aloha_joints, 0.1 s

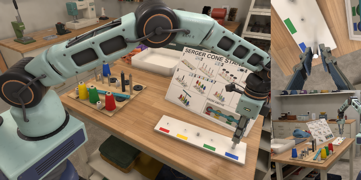R joints 52 62 5 56 -5 62 -130, 454 -505 88, 0 0 -100, 99 -13 0, 21. Torso joints 407. Base. Camera -137 -479 597, 67 50 -54, 58 -81 -3
[0.911, 1.083, 0.083, 0.977, -0.082, 1.085, -2.273, 0.15, 0.407, 0.000, 0.000, 0.000]

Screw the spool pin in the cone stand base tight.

[0.914, 1.083, 0.090, 0.976, -0.089, 1.086, -2.308, 0.15, 0.407, 0.000, 0.000, 0.000]
